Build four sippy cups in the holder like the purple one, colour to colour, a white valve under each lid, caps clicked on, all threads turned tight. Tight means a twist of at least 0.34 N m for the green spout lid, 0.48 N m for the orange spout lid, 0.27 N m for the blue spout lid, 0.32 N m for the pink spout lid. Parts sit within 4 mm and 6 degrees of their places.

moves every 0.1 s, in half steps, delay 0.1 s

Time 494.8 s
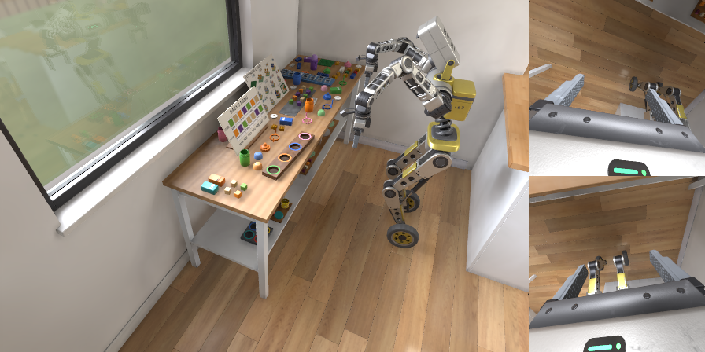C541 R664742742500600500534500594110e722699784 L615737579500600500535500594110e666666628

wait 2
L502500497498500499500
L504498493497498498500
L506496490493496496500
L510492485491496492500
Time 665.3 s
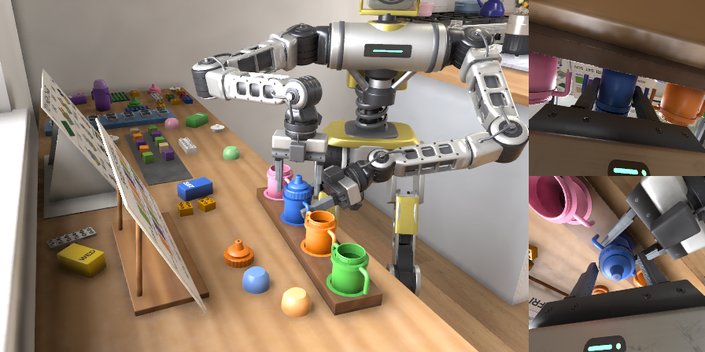C525 R520616476499600500598501479071e470566528 L519625476411533467535500406057e638593499

R500500500500500500481
hold
hold
hold
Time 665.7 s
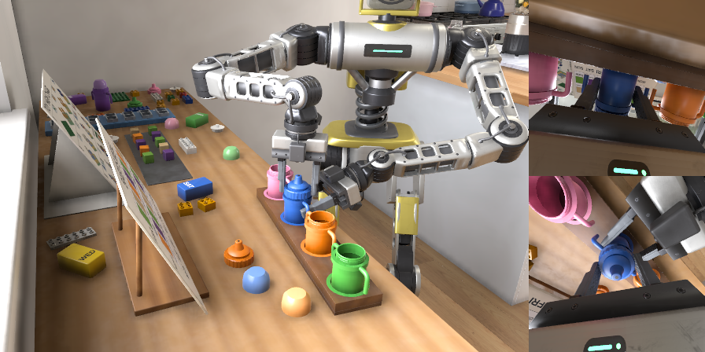C525 R520616476500600500598500479058e470566528 L519625476411533467535500406057e638593499

hold
R500500500500500500493
R500500500500500500504
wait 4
R500500500500546500500
R500500500500592500500
R500500500500608500500
R500500500500608500500e500500500
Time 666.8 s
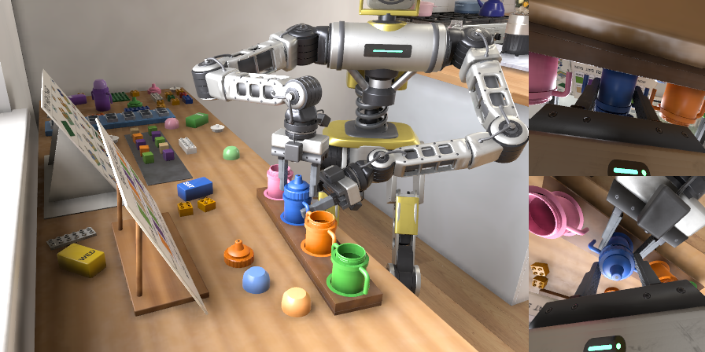C525 R520616476500600500585500448058e470567528 L519625476411533467535500406057e638593499

R500500500498608500500
R500500500498610500500
R498500500500610500500
R498500500500608500500
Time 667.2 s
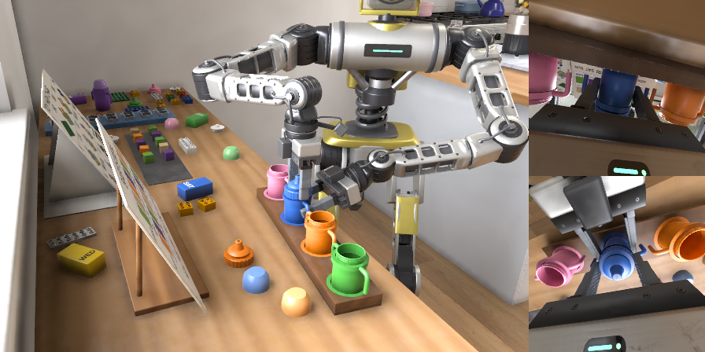C525 R520616476500600500508500400058e470568528 L519625476411532467535500406057e638593500

R500502500498608500500
R500502500498608500500
R500502500500608500500e500506502
R500502500500610500500
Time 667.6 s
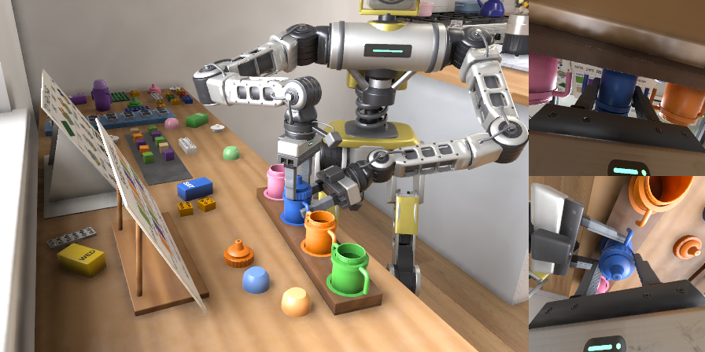C525 R520616476500600500433500426058e470570528 L519625476411532467535500406057e638593500

R500504500498610502500
R500504502498608502500
R498504500500608500500e500506502
R498504500500604500500
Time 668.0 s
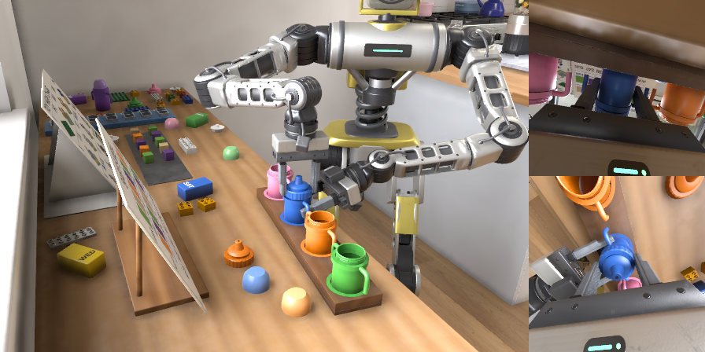C525 R520616476500600500401500489058e471572528 L519625476411532467535500406057e638594500

R500504502500586502500
R500504502500564502500
R500504502500548502500
R500504502500540502500
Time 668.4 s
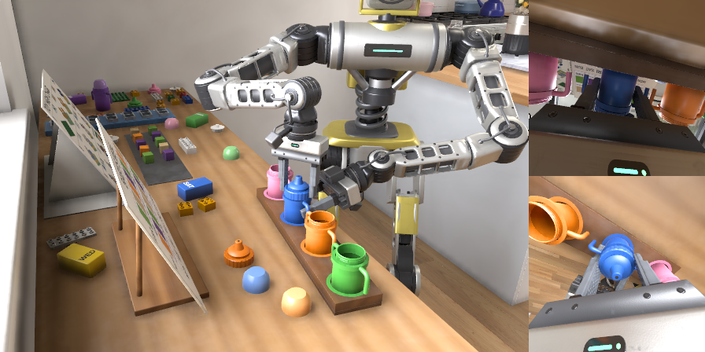C525 R520616476500600499417500555058e471573528 L519625476411532467534500406057e638593499

R500504500500534500500
R500504500502530500500
R500504500502522500500
hold
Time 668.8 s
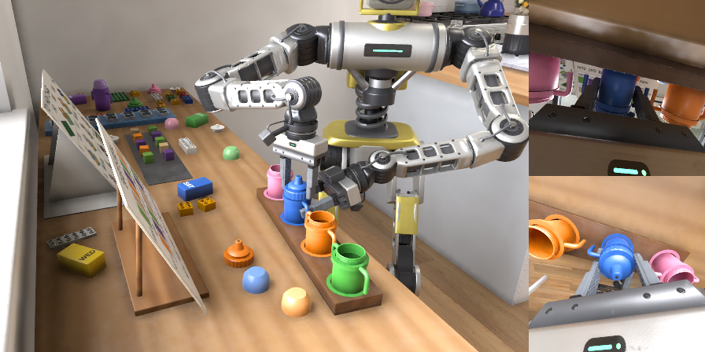C525 R520616476500600499427500569058e472574528 L519625476410532470532500405057e639592499

hold
R500500500500500500500
hold
hold
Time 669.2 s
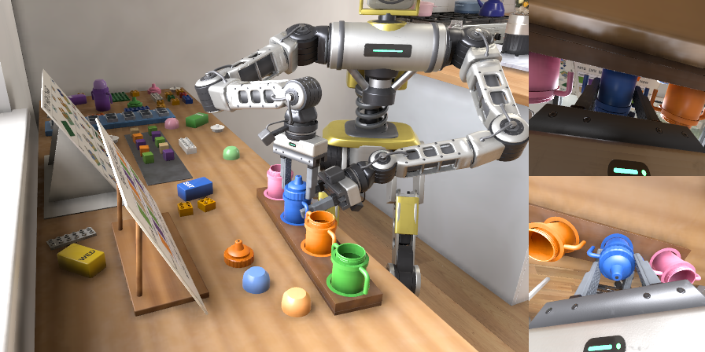C525 R520616476500600499428500569058e472574528 L519625476411532469533500405057e639592499

hold
R500500500500504500516 L500500498500494500510
R500502500500508500500
R500504500500512500500
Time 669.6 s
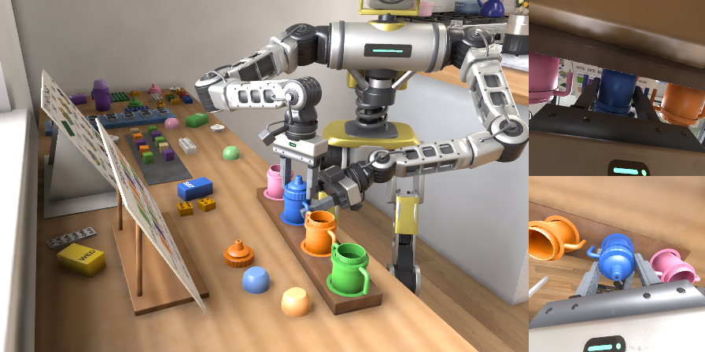C525 R520616476500600499428500570074e471574529 L519625476411532467535500406067e638593499

hold
hold
hold
R500476500 L515494506
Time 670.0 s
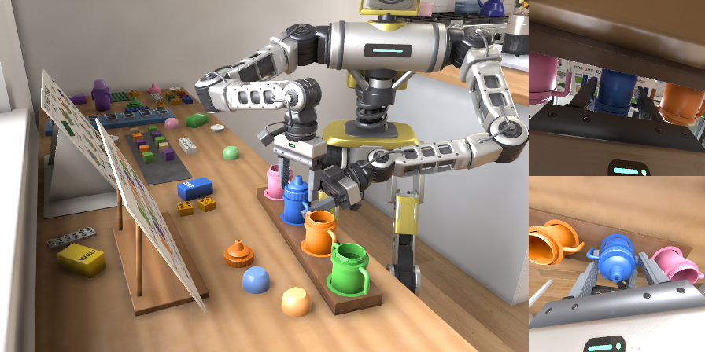C525 R520617476500600499431500573074e472574529 L519625476412532466536500407067e638593500

R500450500e497468490 L532488512
R495426505500500502500e489442491 L545478516
R481416511500502502500e478422503 L549468520
R451438525500506502500e464436531 L540454515
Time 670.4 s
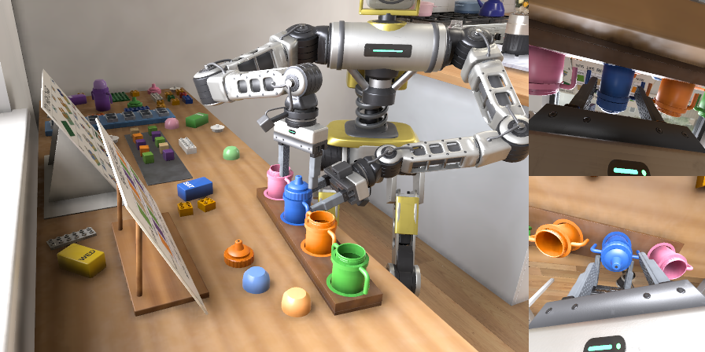C525 R519607477499600499431500573074e470568527 L525622478412532466536500407067e645592500

R422470539499508504460e452466561 L526448511
R409490545499510504460 L513456506
R407496547499510504469 L508470503
R407500547499510506500 L504484501
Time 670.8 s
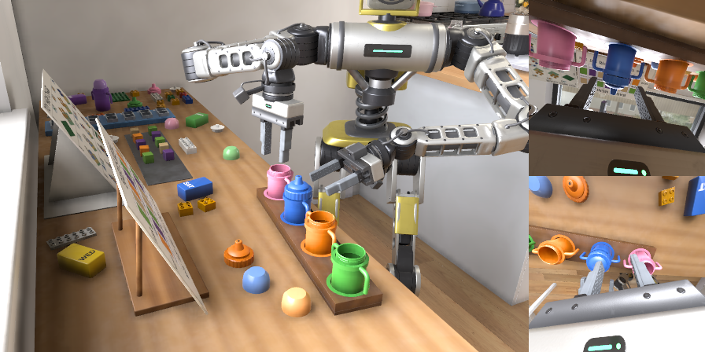C525 R502598485496600498437499577034e458558544 L532611481412532466536500407067e652584496

R405500545499510506500
R405500545499510506500
R405498547499510506500 L500500498
R405498547499510504500
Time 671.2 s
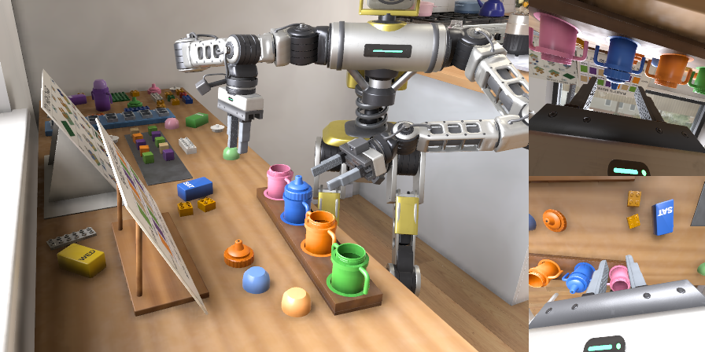C525 R481598496492600497443498582032e453555563 L532610481412532466536500407067e652584496

R407500547499510504500
R408500549499510506500 L500500500
R410500552499510506500
R411502556499512506500
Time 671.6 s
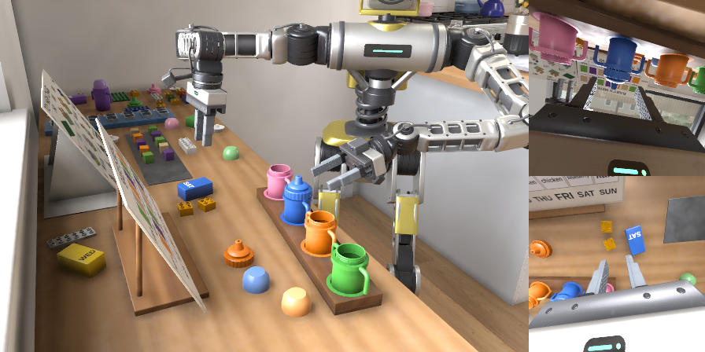C525 R460598506488599497449497586032e452551580 L532610481412532466536500407067e653584496

R413506558499512506500
R417506562497512506500
R420506565497512506500e517486566
R423510569499510506500e518494560
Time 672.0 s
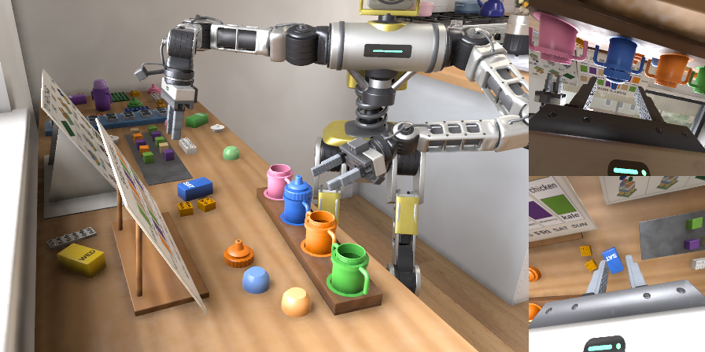C525 R441599520483599496458496590032e455547596 L532610481412532466536500407067e653584496

R425512571499512506500e522488560
R427512574499512508500e523484553
R430512576499512508500e525488553
R432512578497512506500e525494547
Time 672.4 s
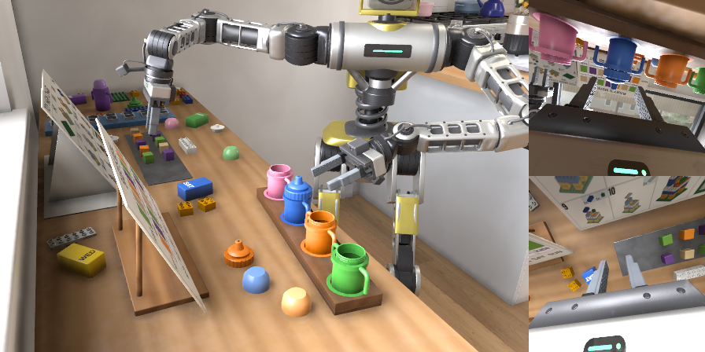C525 R427601534479598497465495593032e459545605 L532610481412532466536500407067e653584496

R434514580497512506500e524494541
R436516581499512506500
R439518583499514506500
R443518584497514506500
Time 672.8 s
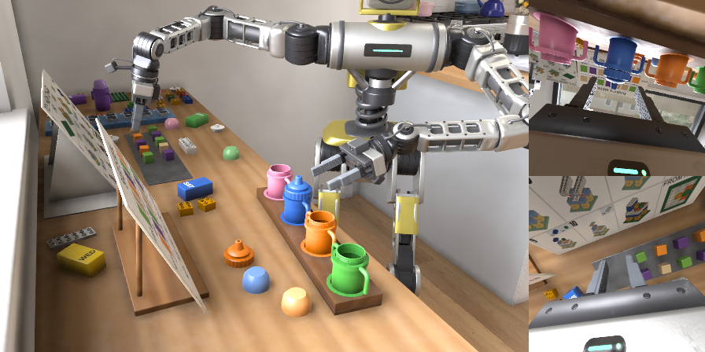C525 R412604552474596497474496596032e464544614 L532610481412532466536500407067e653584496

R445518586497512508500
R445518588499512508500
R445518588499512506500e515512520
R447520588497512506500e513518518
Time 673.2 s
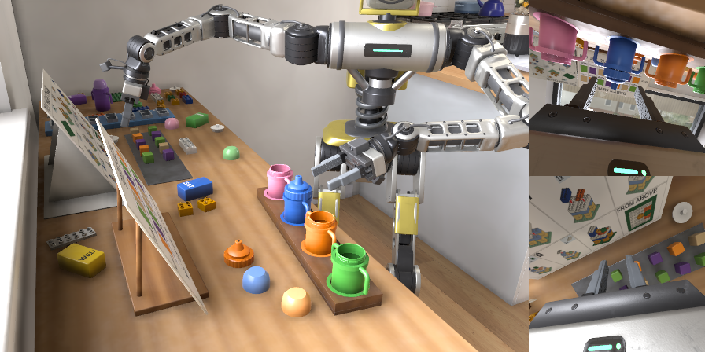C525 R398609573468595498485497599032e469544622 L532610481412532466536500407067e653584496

R449520590497514508500e512516517
R453520589497514508500
R455522589499512506500
R455522587499512506500
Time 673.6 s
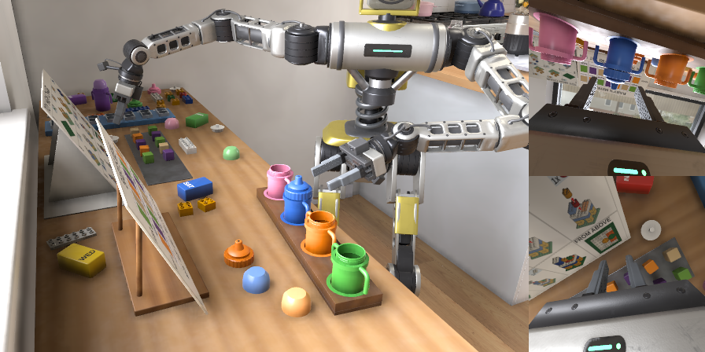C525 R388613591463593499494498600032e471547624 L532610481412532466536500407067e653584496

R460520580499512506500
R470514563499508504500
R480510543499506504500
R491506521
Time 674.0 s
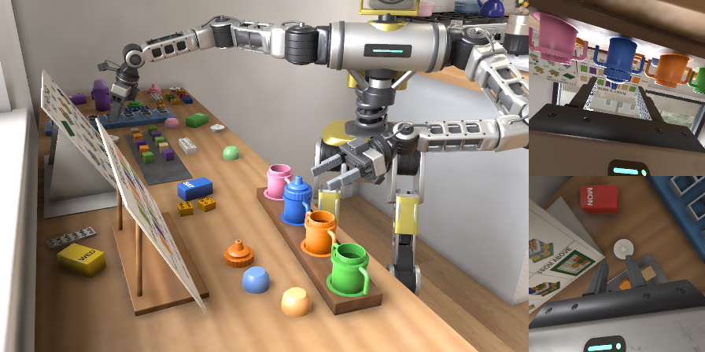C525 R379617609460592501502500600032e470553624 L532610481412532466536500407067e653584496

hold
R500498502
hold
R500500500
hold
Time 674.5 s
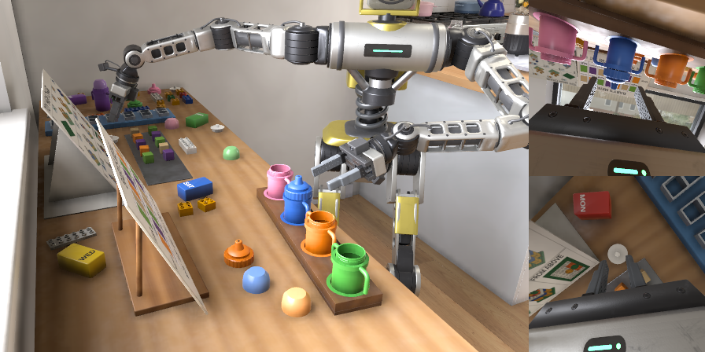C525 R379618611459591501503500600032e470553624 L532610481412532466536500407067e653584496

hold
R494518499
R488540500
R484554500
R484556500500500498500
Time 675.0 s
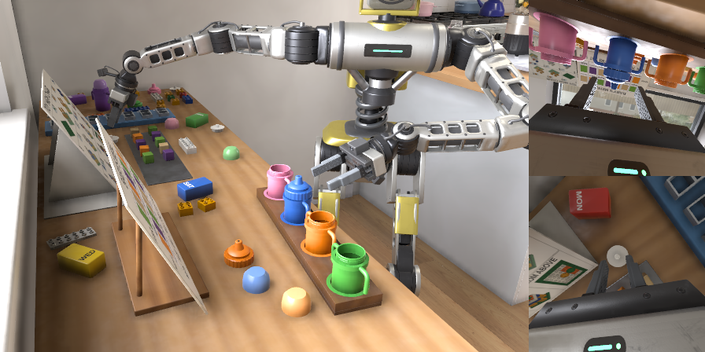C525 R376625611459591501503500600032e468557621 L532610481412532466536500407067e653584496

R486544500
R488530500
R494514501
R498504500
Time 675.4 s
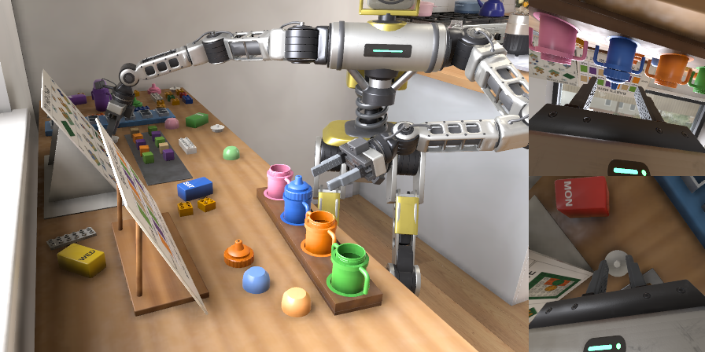C525 R374633611460592501503500600032e465562616 L532610481412532466536500407067e653584496

hold
R500500500500500500468
hold
hold
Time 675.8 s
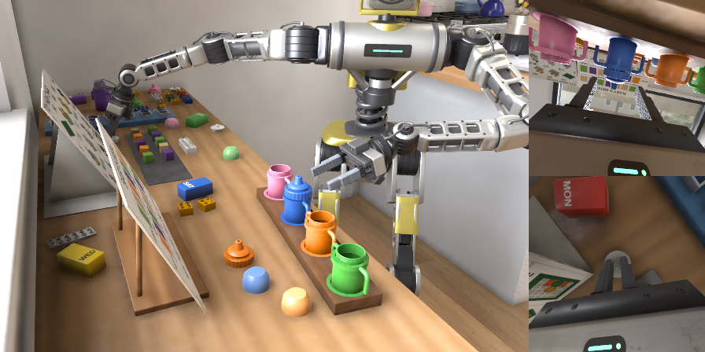C525 R374633611460592501503500600011e465562616 L532610481412532466536500407067e653584496

hold
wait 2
R500476500
R502448500
R512422498
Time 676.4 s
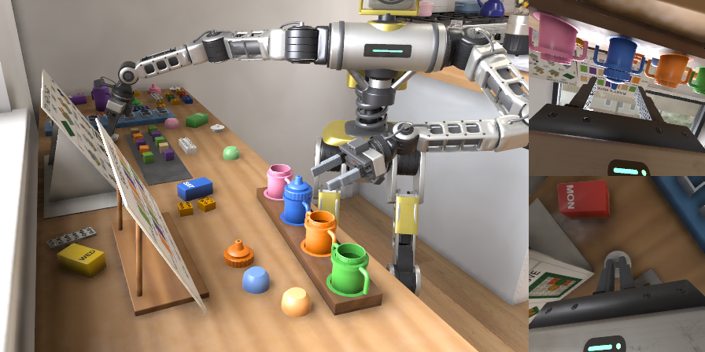C525 R374629611460592501503500600010e465561617 L532610481412532466536500407067e653584496

R521410491500498500500
R531422462500488500500
R537446428500478500500
R536468406500474500500
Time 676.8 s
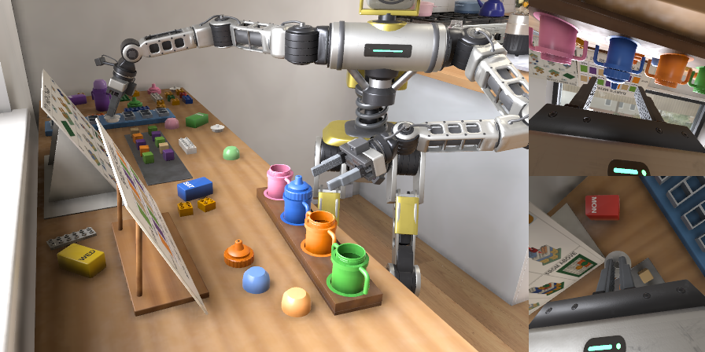C525 R380611603460591498494499600010e471549624 L532610481412532466536500407067e653584496

R535480398500470500500
R534484394498470500500
R534484394498470498500
R534484394500468498500
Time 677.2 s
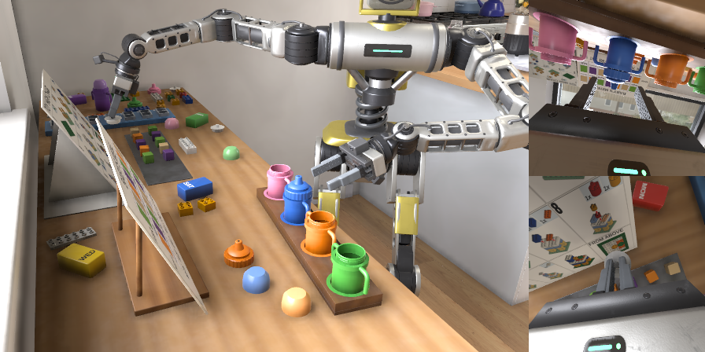C525 R387607583460591490475500597010e471547624 L532610481412532466536500407067e652584496

R532484395500468500500
R534484396500470500500
R536484396500470500500
R541486398500470500500e478508471
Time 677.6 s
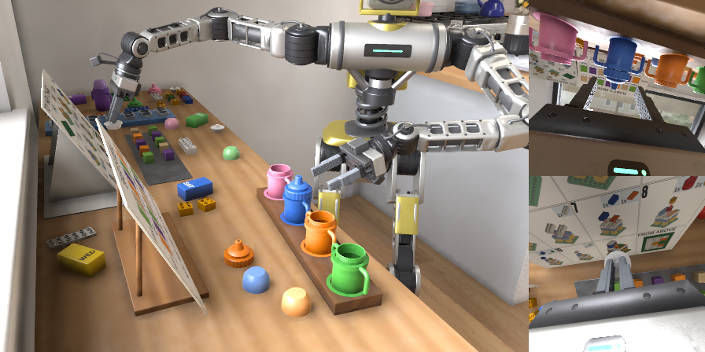C525 R395603559464592481453500588010e467545620 L532610481412532466536500407067e652584496

R545488401500470500500
R552488404498470500500
R558488405498468498500
R562490409500468498500
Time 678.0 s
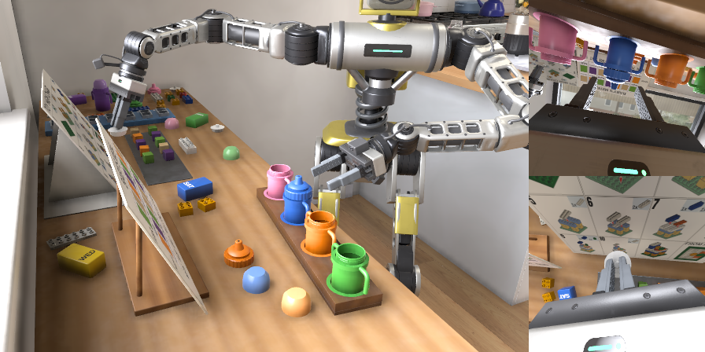C525 R407600535470591472431500573010e462547611 L532610481412532466536500407067e652584496

R567494412500470500500
R571494416500470500500
R574494419500470500500
R576496421500472500500
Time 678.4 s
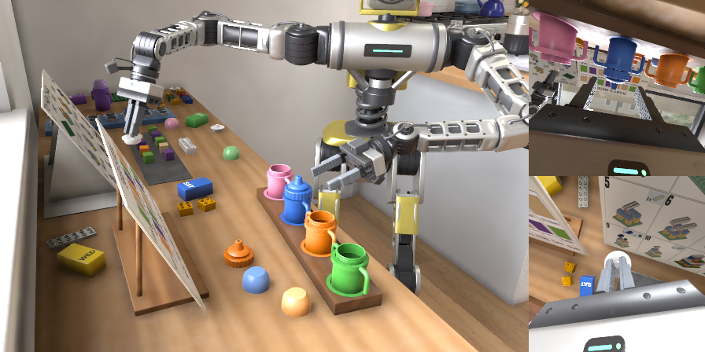C525 R421599518477592467418500557010e458547605 L532610481412532466536500407067e652584496

R578496423500472500500
R583498426500470498500
R585498428500470498500
R585498430498472500500
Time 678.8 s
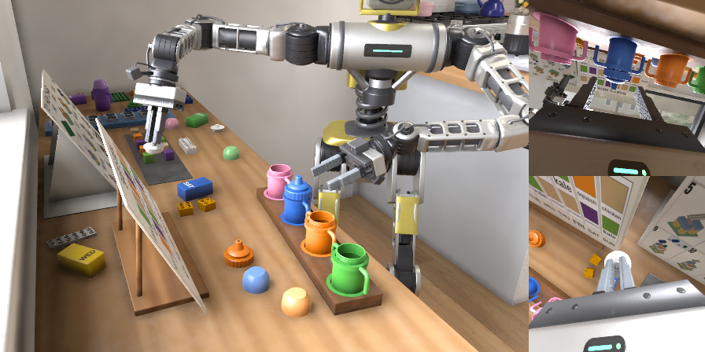C525 R439598501485592463407500537010e455549595 L532610481412532466536500407067e653584496

R586500432498472500500
R588502436500472500500
R590502437500474500500
R593500439500474500500
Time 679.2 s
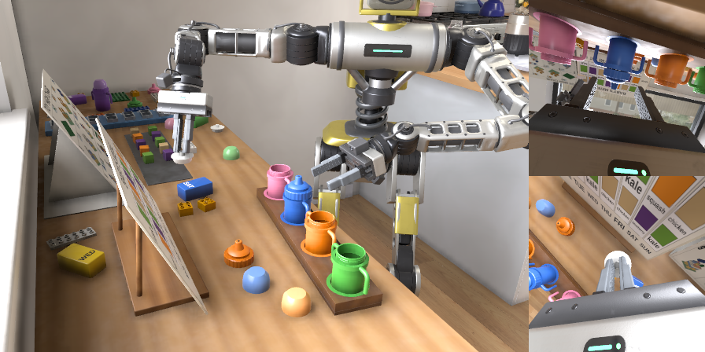C525 R461598485494591460401500515010e452552578 L532610481412532466536500407067e652584496

R593502441500472500500
R593502441500474498500e506508423
R593502443500474498500e510504422
R594502445498474500500
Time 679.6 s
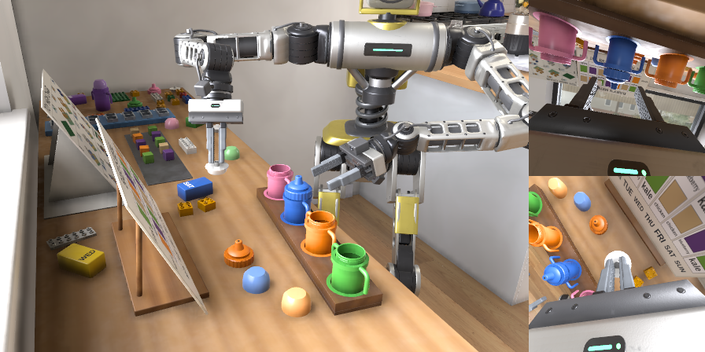C525 R479598473502592460400500497010e452555565 L532610481412532466536500407067e652584497

R594504445500476500500
R596504447500476500500
R598506448500474500500
R596504451500474500500
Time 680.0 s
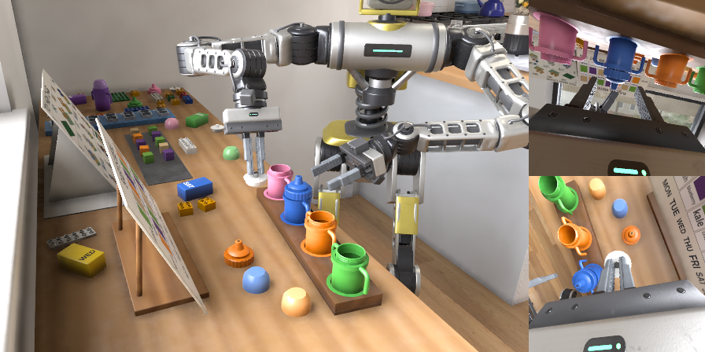C525 R500599461509592461403500477010e457557546 L532610481412532466536500407067e652584496

R596504451498476498500e544504425
R594504451498478498500e547496429
R587504454500478500500e551498433
R568502465500482500500e544506450
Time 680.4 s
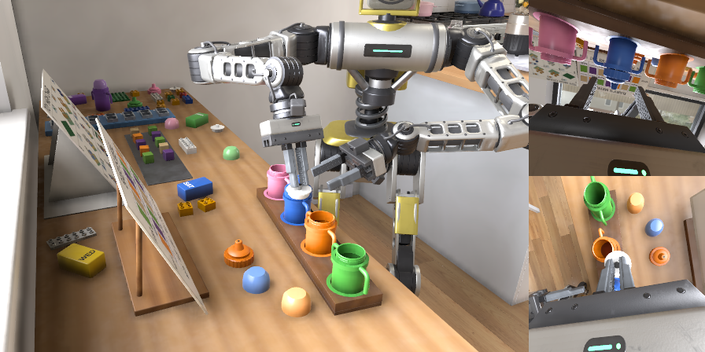C525 R521601450516592463408500460010e467558529 L532611481412532466536500407067e652584496

R547500477498488500500
R523502489498494500500
hold
hold
